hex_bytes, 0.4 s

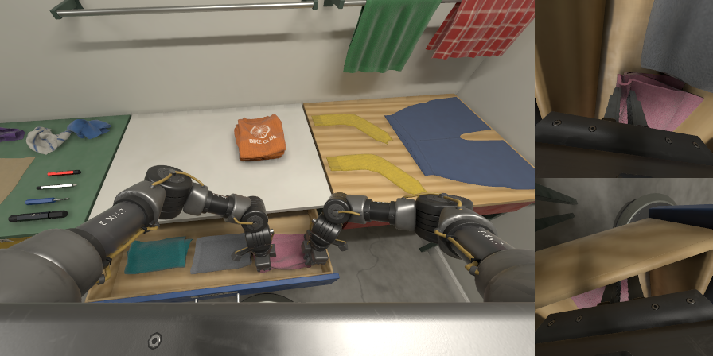R 150 811 204, -15 97 -21, 11 -20 -97, 12. L -8 812 189, 10 98 -18, -11 19 98, 13. Base. Head 0 54. Camera 1553, 0 81 58, 100 0 0

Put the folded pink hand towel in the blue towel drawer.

7FF7FF804800800800C73800800800800800800C8A800800800800800
